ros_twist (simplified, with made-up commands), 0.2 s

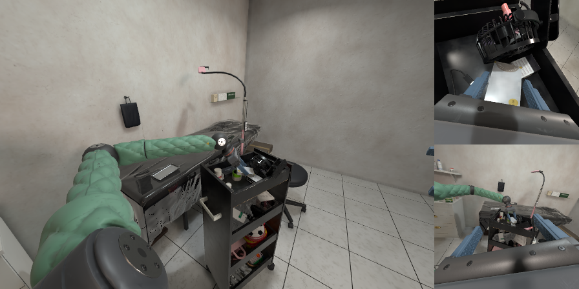R 645 -19 1123, -9 99 -7, 92 11 38, 110. L 702 517 860, 48 -45 -75, -69 -73 0, 73. Camera 121 74 1296, 61 70 -38, 75 -66 0

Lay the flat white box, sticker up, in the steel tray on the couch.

right_twist: {linear: {x: 0.000, y: 0.000, z: 0.000}, angular: {x: 0.00, y: 0.00, z: 0.00}}
right_gripper: {position: 0.110}
left_twist: {linear: {x: 0.001, y: 0.001, z: 0.000}, angular: {x: 0.02, y: -0.02, z: 0.00}}
left_gripper: {position: 0.070}
